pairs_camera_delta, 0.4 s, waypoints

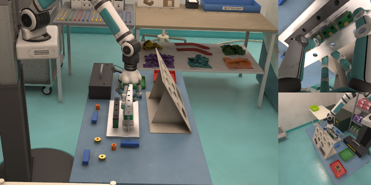R -45 24 1854, -4 89 45, 100 3 4, 33, tips 0 -26 147, 90 -29 145, 13 20 146, -13 20 146, -89 -29 145. Base. Camera 1802, 4 -89 -45

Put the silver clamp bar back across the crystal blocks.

position x=-1 y=+23 z=+12 grip=-15 thumb thumb_x=+0 thumb_y=+26 thumb_z=-16 index index_x=+0 index_y=+1 index_z=+0 middle middle_x=-1 middle_y=-21 middle_z=-9 ring ring_x=+0 ring_y=-21 ring_z=-9 little little_x=-1 little_y=+0 little_z=+0 | base forward=+0 left=+0 turn_left=+0.0
